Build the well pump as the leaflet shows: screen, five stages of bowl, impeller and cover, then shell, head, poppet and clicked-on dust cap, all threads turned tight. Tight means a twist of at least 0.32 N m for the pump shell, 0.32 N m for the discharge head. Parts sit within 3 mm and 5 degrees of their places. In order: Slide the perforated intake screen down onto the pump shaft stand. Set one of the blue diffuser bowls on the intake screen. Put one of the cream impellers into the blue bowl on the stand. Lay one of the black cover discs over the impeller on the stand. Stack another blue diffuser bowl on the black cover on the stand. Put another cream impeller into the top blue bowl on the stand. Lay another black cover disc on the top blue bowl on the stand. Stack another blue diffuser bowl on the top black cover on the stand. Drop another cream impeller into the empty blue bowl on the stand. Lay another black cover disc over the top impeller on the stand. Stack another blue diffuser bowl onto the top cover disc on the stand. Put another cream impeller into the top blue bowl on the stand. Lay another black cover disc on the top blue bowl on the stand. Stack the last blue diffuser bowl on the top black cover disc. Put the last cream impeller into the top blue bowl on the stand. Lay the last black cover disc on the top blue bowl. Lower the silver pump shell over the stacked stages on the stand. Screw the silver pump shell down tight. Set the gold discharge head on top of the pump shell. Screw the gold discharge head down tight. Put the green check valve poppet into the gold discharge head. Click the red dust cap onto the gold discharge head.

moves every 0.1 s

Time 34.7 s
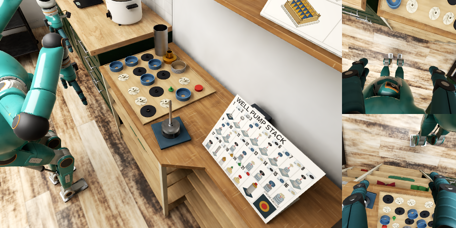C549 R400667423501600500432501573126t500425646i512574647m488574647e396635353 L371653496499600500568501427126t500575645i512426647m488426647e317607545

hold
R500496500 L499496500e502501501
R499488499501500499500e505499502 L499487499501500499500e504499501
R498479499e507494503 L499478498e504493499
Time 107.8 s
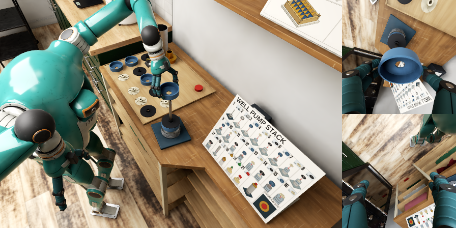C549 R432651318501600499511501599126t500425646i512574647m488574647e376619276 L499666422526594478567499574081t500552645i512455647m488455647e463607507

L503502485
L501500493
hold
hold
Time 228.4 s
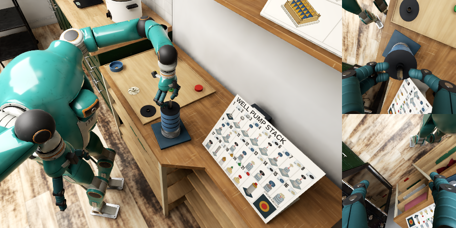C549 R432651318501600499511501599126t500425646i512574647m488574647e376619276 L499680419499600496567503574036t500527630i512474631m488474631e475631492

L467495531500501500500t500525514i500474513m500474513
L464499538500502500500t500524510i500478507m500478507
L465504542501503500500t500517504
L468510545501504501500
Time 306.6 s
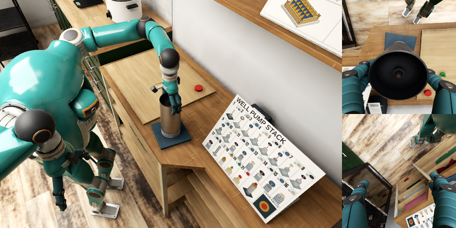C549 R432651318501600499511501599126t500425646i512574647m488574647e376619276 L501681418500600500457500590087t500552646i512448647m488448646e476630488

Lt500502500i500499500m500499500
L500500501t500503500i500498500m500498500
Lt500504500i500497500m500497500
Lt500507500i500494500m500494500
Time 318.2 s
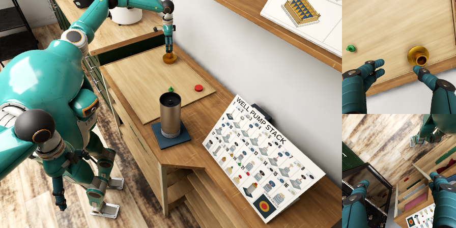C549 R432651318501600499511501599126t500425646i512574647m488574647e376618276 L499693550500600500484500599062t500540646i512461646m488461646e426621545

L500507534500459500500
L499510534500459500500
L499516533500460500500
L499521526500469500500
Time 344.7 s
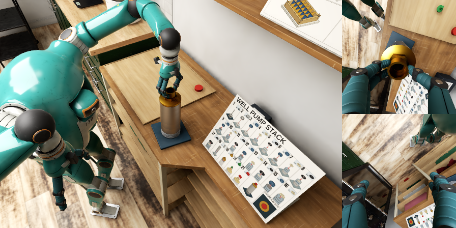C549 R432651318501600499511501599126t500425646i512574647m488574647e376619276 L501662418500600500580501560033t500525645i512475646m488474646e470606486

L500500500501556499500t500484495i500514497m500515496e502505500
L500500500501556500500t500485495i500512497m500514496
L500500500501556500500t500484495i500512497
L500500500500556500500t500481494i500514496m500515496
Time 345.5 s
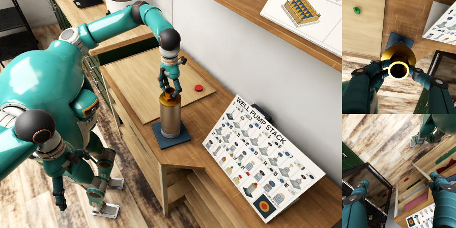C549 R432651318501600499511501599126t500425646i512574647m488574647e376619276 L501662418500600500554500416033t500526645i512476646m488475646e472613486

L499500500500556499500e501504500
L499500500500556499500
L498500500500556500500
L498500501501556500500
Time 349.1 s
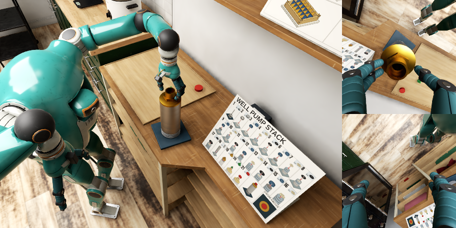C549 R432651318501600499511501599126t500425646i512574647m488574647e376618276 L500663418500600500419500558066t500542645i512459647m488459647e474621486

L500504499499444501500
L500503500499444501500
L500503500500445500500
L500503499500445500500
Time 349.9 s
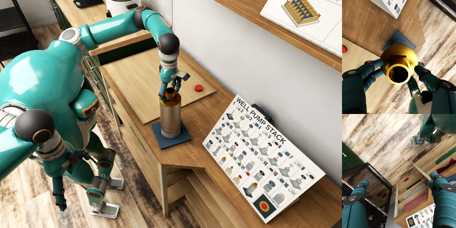C549 R432651318501600499511501599126t500425646i512574647m488574647e376619276 L501666418500600500456500410066t500542645i512459647m488459647e474618486

L500502500500461501500
L500502500500476501500
L501501500500489500500
hold
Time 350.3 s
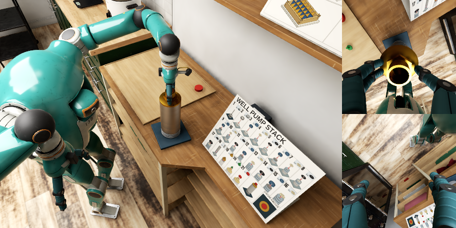C549 R432651318501600499511501599126t500425646i512574647m488574647e376619276 L501667418500600500496500400066t500542645i512459647m488459647e474617486

hold
hold
Lt500491500i500508500m500508500
Lt500488500i500512500m500512500
Lt500488500i500512500m500512500
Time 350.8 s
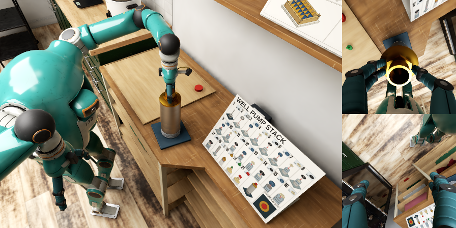C549 R432651318501600499511501599126t500425646i512574647m488574647e376619276 L501667418500600500496500400050t500534645i512467647m488466647e474617486

Lt500489500i500512500m500512500
Lt500496499i500502499m500503499
Lt500488497i500508498m500509498
Lt500479493i500514496m500515495
Lt500478493i500516496m500517496
L500500500500510500500t500476492i500519495m500519495
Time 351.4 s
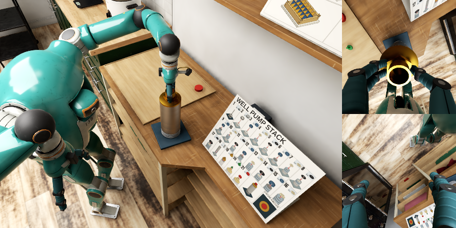C549 R432651318501600499511501599126t500425646i512574647m488574647e376619276 L501667418500600500496500400045t500531645i512469646m488469646e474617486

L499500500500528500500
L499500500500542500500
L499500500500546500500
L499500500500547500500
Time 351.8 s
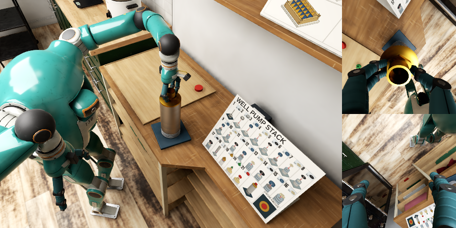C549 R432651318501600499511501599126t500425646i512574647m488574647e376619276 L501667418500600501447501415044t500531645i512469646m488469646e474619486

L499500501500547500500e500502502
L499500501500542500500
L499500501500535500500
L499500501500527500500
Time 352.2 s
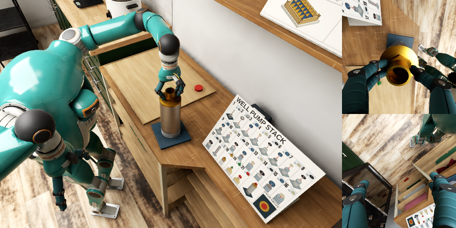C549 R432651318501600499511501599126t500425646i512574647m488574647e376619276 L501667418500600500408500461044t500530645i512469646m488470646e474620486

L499500501500521500500
L499500501500517500500
L499500501500513500500
L499500501500509500500
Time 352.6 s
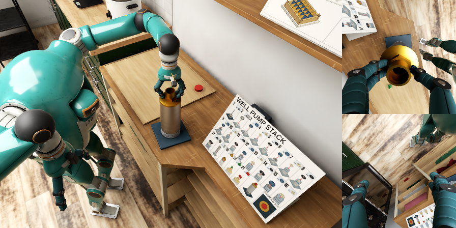C549 R432651318501600499511501599126t500425646i512574647m488574647e376619276 L501667418500600500402500482044t500530645i512469647m488470646e475621487

hold
L499500500
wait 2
Lt500488497i500511498m500509498
Lt500501500i500501500m500501500
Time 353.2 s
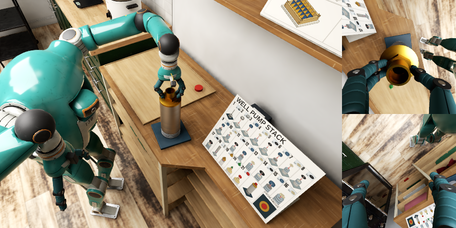C549 R432651318501600499511501599126t500425646i512574647m488574647e376619276 L501667418500600500401500486045t500531645i512468647m488470646e475621487

Lt500502500i500499500m500499500
Lt500503500i500498500m500498500
Lt500503500i500497500m500497500
Lt500508500i500493500m500492500
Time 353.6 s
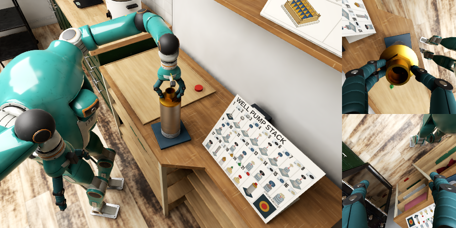C549 R432651318501600499511501599126t500425646i512574647m488574647e376619276 L500667418500600500401500488052t500534645i512464647m488467647e475621487

Li500492500m500491500
Li500496500
Lm500497500
Li500501500
L500498500m500501500
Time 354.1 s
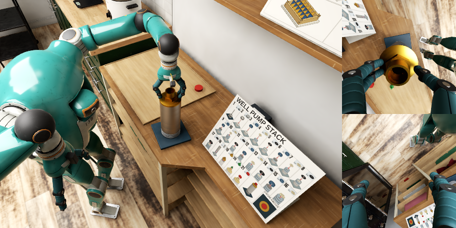C549 R432651318501600499511501599126t500425646i512574647m488574647e376619276 L500667418500600500401500488064t500541645i512459647m488459647e475621487

L500494500
L500487500
L500481500
L500479500
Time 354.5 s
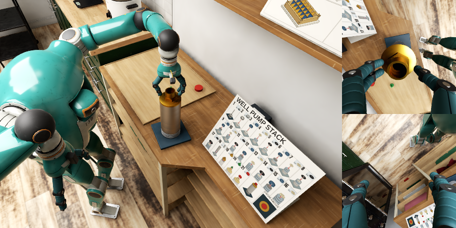C549 R432651318501600499511501599126t500425646i512574647m488574647e376619276 L501662418500600500401500488064t500541645i512460647m488460647e474619486

L500481500
L500487500
L500493500
hold
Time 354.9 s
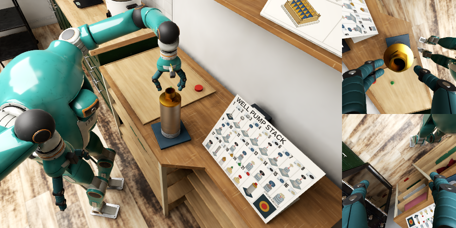C549 R432651318501600499511501599126t500425646i512574647m488574647e376619276 L500656418500600500401500488064t500541645i512460647m488460647e474616485

hold
L500500500
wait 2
L500493500t500492501i500508500m500508500e497489499
L500486502t500488501i500512500m500512500e494482500
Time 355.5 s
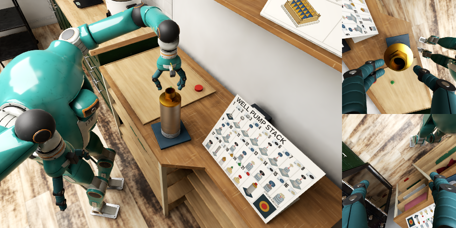C549 R432651318501600499511501599126t500425646i512574647m488574647e376619276 L501654418500600500401500488057t500537646i512463647m488463647e473614485

L500482512500498500500t500488500i500512500m500512500e492483509
L500487524500496500500t500488500i500512500m500512500
L501505534500494500500t500498500i500501500m500501500
L501523539500493500500t500492498i500505499m500505499
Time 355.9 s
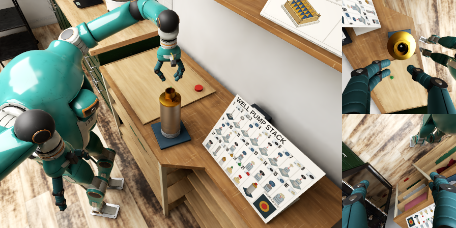C549 R432651318501600499511501599126t500425646i512574647m488574647e376619276 L501653429501600500402501481036t500526646i512473647m488473647e470611493

L501533542500493501500t500496500i500504500m500504500
L501534542500493501500t500495500i500505500
L501534541500493500500i500505500m500504500
L501534541500493500500t500495499i500505499m500504499
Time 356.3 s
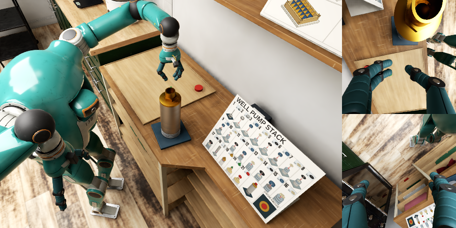C549 R432651318501600499511501599126t500425646i512574647m488574647e376619276 L501668447500600500404500471026t500521645i512478647m488478646e466618509

L502534541500493500500t500487495i500510497m500510497
L502534541500493500500t500501500i500501500m500501500e481510530
L501534541500493500500m500499501e481513528
L501534541500493500500
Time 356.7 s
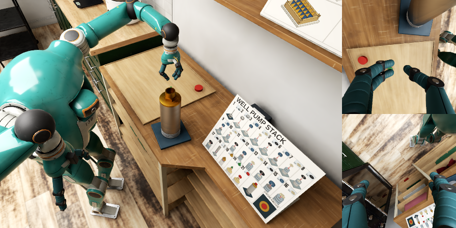C549 R432651318501600499511501599126t500425646i512574647m488574647e376619276 L502682464500600500408500461021t500519645i512481646m488481646e458624523

L501534541500493500500t500503501
L501534542500493500500
L501534541500493500500
L501535540501493500500
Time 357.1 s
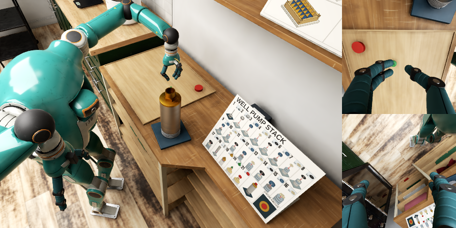C549 R432651318501600499511501599126t500425646i512574647m488574647e376619276 L503695480500600500412500453024t500521645i512481646m488480646e450629532

L501536536501494500500
L501538529500495500500
L501533518500497499500
L500525507
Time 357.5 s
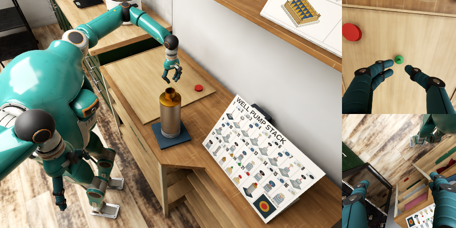C549 R432651318501600499511501599126t500425646i512574647m488574647e376619276 L503712493500600500416500447024t500521645i512481646m488480646e446634536

L500514501
hold
L501501499
hold
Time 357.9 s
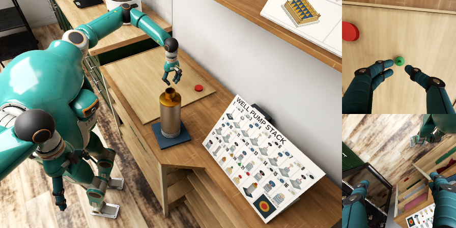C549 R432651318501600499511501599126t500425646i512574647m488574647e376619276 L503714493500600500415501447024t500521645i512481646m488480646e446635536

L500500500
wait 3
L498505501
L496510502
L495517503
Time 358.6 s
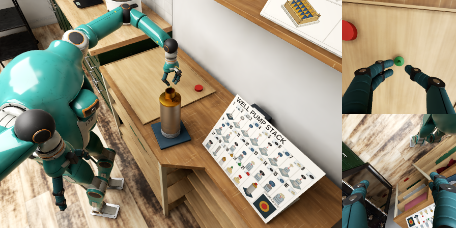C549 R432651318501600499511501599126t500425646i512574647m488574647e376619276 L502716493500600500415500447024t500521645i512481646m488480646e446636536

L495521504
L496521503
L498517501
L500509500
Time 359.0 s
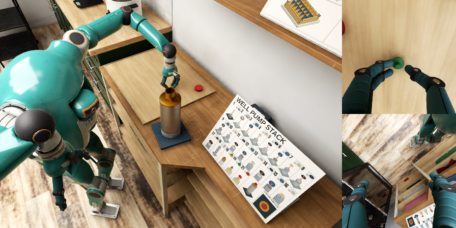C549 R432651318501600499511501599126t500425646i512574647m488574647e376619276 L501724494500600500415500447024t500521645i512481646m488480646e446639537

hold
L500501500
hold
hold
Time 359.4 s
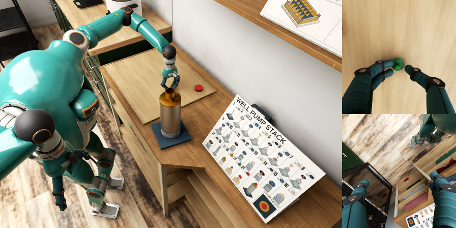C549 R432651318501600499511501599126t500425646i512574647m488574647e376619276 L501725494500600500415501447024t500521645i512481646m488480646e446640536

hold
Lt500496500i500505500m500505500
hold
Lt500495500m500505500
Lt500496500i500505500m500505500
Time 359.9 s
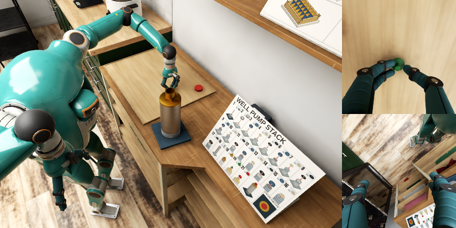C549 R432651318501600499511501599126t500425646i512574647m488574647e376619276 L501725494500600500415501447016t500517645i512485646m488484647e446640536

Lt500496500i500505500m500505500
Lt500496500i500505500m500505500
Lt500496500i500505500m500505500
Lt500496500i500505500m500505500
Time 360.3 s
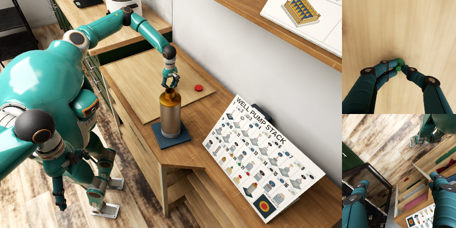C549 R432651318501600499511501599126t500425646i512574647m488574647e376619276 L501725494500600500415501447006t500513645i512489647m488490647e446640536

Lt500501500i500501500m500505500
Lt500499500i500501500m500501500
Lt500496498i500504498m500502499
Lt500493497i500505498m500502498
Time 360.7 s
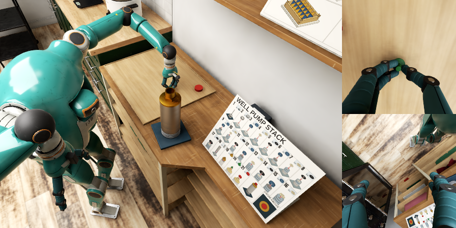C549 R432651318501600499511501599126t500425646i512574647m488574647e376619276 L501725494500600500415501447004t500512646i512490647m488493647e446640536

L500497500t500494498
L500493500i500506498m500502499e501493499
L500485499
L500477500
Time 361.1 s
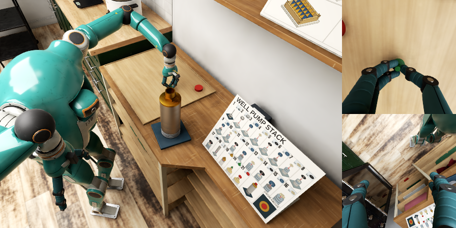C549 R432651318501600499511501599126t500425646i512574647m488574647e376619276 L501722494500600500415501447000t500510645i512490647m488495645e445637536

L500469494500501500500
L500464482500505501500
L500463469500509501500
L500467459500513500500
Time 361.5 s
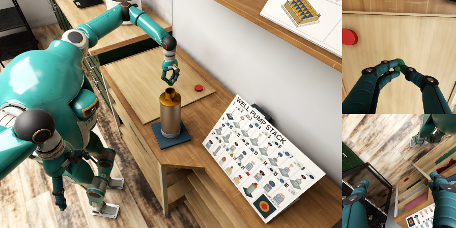C549 R432651318501600499511501599126t500425646i512574647m488574647e376619276 L501710489500600500413500451000t500510645i512490647m488495645e446633535

L500468455500514500500
L500465457500513500500
L500460461500512500500
L500457467500510501500e516484481
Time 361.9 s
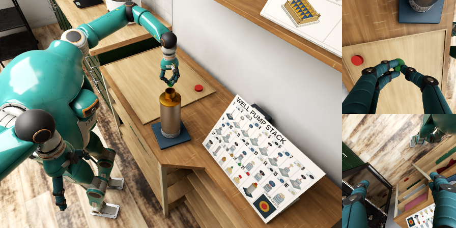C549 R432651318501600499511501599126t500425646i512574647m488574647e376619276 L501695471501600500405501469000t500510645i512490647m488496645e455629528

L500453471500509501500
L500451474500508500500
L500451475500508500500
L500452474500507500500
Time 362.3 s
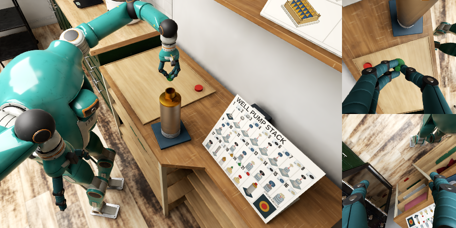C549 R432651318501600499511501599126t500425646i512574647m488574647e376619276 L501672457500600500401500483000t500510645i512490647m488496645e460622519

L500454470500507500500
L500458465500507500500
L500466458500506500500e515482464
L500476452500504500500e516484458
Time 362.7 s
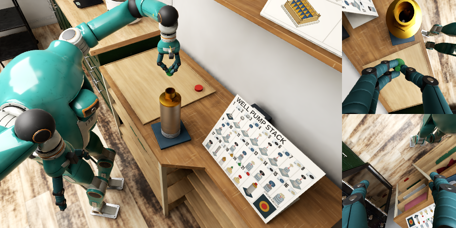C549 R432651318501600499511501599126t500425646i512574647m488574647e376619276 L500654442500600500400500493000t500510645i512490647m488496645e466614506

L501487450500502500500e515490457
L501496451500501500500
L500500460
L500503472
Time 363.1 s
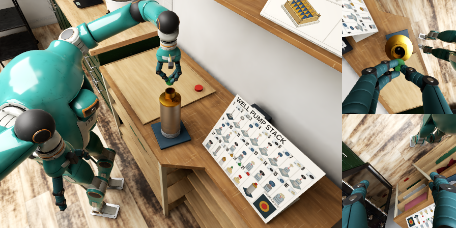C549 R432651318501600499511501599126t500425646i512574647m488574647e376619276 L500651424500600501400500495000t500510645i512490647m488496645e471611488

L500502484
L500501493499500500500
hold
hold
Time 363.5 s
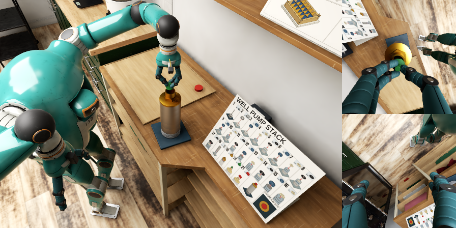C549 R432651318501600499511501599126t500425646i512574647m488574647e376619276 L500651418500600500400500495000t500510645i512490647m488496645e472611484

L500500500
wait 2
L501502499504500500500e499495493
L501503498508500500500e499490486
L500504497511501499500e498486480
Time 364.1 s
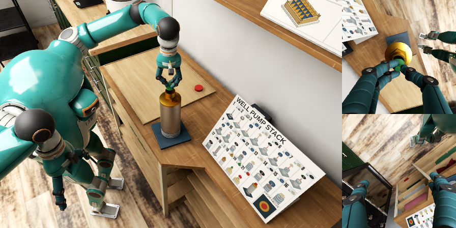C549 R432651318501600499511501599126t500425646i512574647m488574647e376618276 L500652418500600504400500495000t500510645i512490647m488496645e472609481

L500507497513501499500e498487476
L501504497512500499500e497488477
L501505498510500500500e498492480
L501505499e498494489
